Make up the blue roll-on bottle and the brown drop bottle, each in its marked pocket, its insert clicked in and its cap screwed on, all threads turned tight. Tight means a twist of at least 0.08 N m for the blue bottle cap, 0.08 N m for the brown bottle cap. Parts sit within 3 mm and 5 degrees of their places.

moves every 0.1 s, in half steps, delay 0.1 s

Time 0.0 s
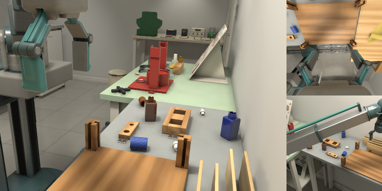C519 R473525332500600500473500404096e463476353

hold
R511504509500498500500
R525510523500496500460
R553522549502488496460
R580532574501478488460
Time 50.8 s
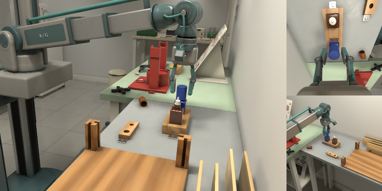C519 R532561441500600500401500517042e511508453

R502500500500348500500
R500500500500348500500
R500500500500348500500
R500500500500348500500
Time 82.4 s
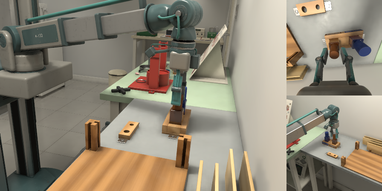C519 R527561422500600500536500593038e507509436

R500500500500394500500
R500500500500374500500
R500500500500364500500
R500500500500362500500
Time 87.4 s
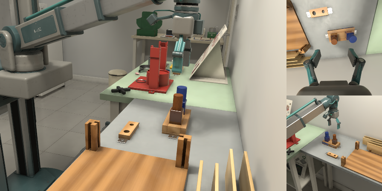C519 R527539422500600500537500593079e508489436

hold
hold
hold
hold
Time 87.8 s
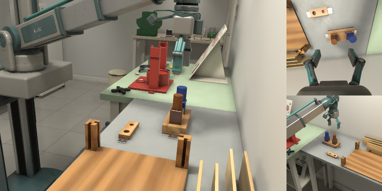C519 R527539422500600500537500593079e508489436

hold
hold
hold
hold
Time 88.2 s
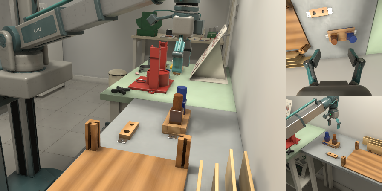C519 R527539422500600500537500593079e508489436

done
